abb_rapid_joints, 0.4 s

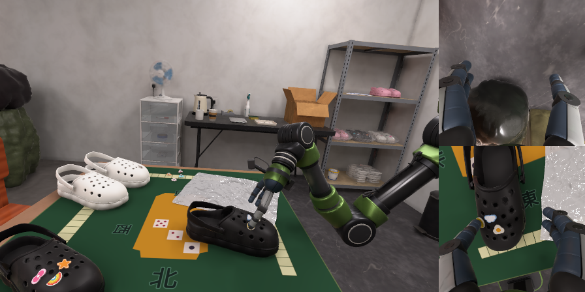R joints 2 32 115 39 -111 120, 632 -183 839, 37 -7 -93, -24 -97 -2, 105, tips 0 -62 145, 12 59 147, -12 60 147. L joints 0 26 45 0 -99 0, 564 221 372, 20 0 -98, -98 0 -20, 126, tips 0 75 145, 12 -74 147, -12 -74 147. Torso joints 336. Camera 777 384 1192, -6 -95 -29, -100 3 8
T_ROB_R: MoveAbsJ [2.0,32.1,114.6,38.7,-110.7,119.7], vmax, fine, tool0;
T_ROB_R: g_MoveTo 104.7;
T_ROB_R: Set_thumb [0.0,-62.4,145.2];
T_ROB_R: Set_index [11.5,59.0,146.9];
T_ROB_R: Set_middle [-11.5,59.9,146.8];
T_ROB_L: MoveAbsJ [0.0,25.7,44.8,0.0,-98.6,0.0], vmax, fine, tool0;
T_ROB_L: g_MoveTo 126.1;
T_ROB_L: Set_thumb [0.0,75.2,145.4];
T_ROB_L: Set_index [11.5,-74.1,146.5];
T_ROB_L: Set_middle [-11.5,-74.1,146.5];
Set_torso [336.1];

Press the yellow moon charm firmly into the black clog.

T_ROB_R: MoveAbsJ [2.1,31.5,114.0,37.8,-110.8,118.7], vmax, fine, tool0;
T_ROB_R: g_MoveTo 90.4;
T_ROB_R: Set_thumb [0.0,-56.2,146.3];
T_ROB_R: Set_index [11.5,59.4,146.9];
T_ROB_R: Set_middle [-11.5,60.0,146.5];
T_ROB_L: MoveAbsJ [0.0,25.8,44.7,0.0,-98.6,0.1], vmax, fine, tool0;
